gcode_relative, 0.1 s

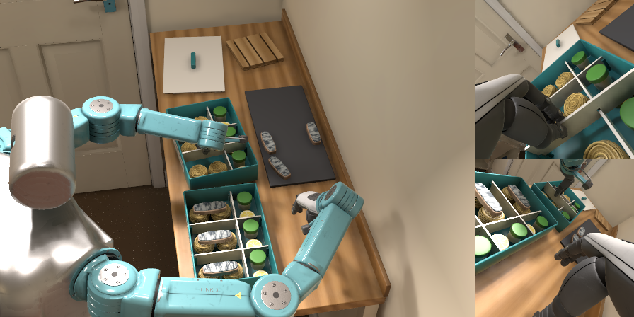R 584 -299 117, 0 0 -100, 36 93 0, 96, tips 15 -11 123, 21 105 124, 4 105 125. L 623 113 66, 8 13 -99, -39 -91 -16, 0, tips 14 -40 124, 21 -51 125, 3 -53 125. Base. Camera -252 -900 1386, 49 50 -71, 71 -70 0

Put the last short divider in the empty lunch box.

T2 G91 G1 X-0.7 Y0.0 Z-1.1 A0.0 B0.0 C0.0 S0.4
